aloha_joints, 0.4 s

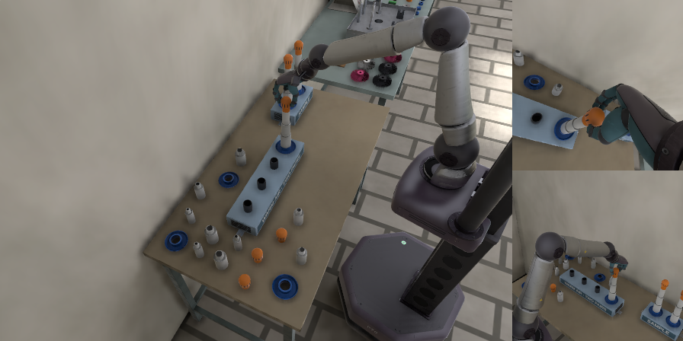R joints 1 24 7 95 -6 25 5, 619 65 1051, 0 2 -100, 100 8 0, 35, tips 15 20 124, 23 69 125, 7 69 125, -10 43 56, -22 42 51. Torso joints 687. Base. Camera 15 886 1884, 44 -47 -77, -77 -64 -6
[0.015, 0.411, 0.126, 1.653, -0.098, 0.435, 0.090, 0.36, 0.015, 0.020, 0.124, 0.023, 0.069, 0.125, 0.007, 0.069, 0.125, -0.010, 0.043, 0.056, -0.022, 0.042, 0.051, 0.687, 0.000, 0.000, 0.000]

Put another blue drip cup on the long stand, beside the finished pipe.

[-0.080, 0.404, 0.116, 1.623, -0.136, 0.474, 0.158, 0.69, 0.015, 0.005, 0.124, 0.024, 0.087, 0.126, 0.007, 0.088, 0.125, -0.010, 0.041, 0.062, -0.022, 0.039, 0.056, 0.687, 0.000, 0.000, 0.000]
